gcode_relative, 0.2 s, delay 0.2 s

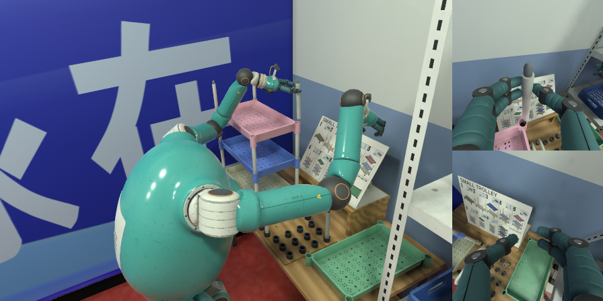R 702 -7 1123, 63 32 -71, 55 -83 11, 31, tips 0 -25 145, 12 23 146, -12 24 147. L 600 334 1202, 91 -25 -34, -26 -97 1, 13, tips 0 15 145, 12 -15 146, -12 -15 146. Base. Camera -77 -849 1660, 24 85 -48, 94 -32 -10

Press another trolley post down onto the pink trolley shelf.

T1 G91 G1 X0.0 Y0.0 Z0.0 A0.0 B0.0 C0.0 S31.3
T2 G91 G1 X0.0 Y0.6 Z-1.0 A0.5 B0.3 C0.0 S0.0
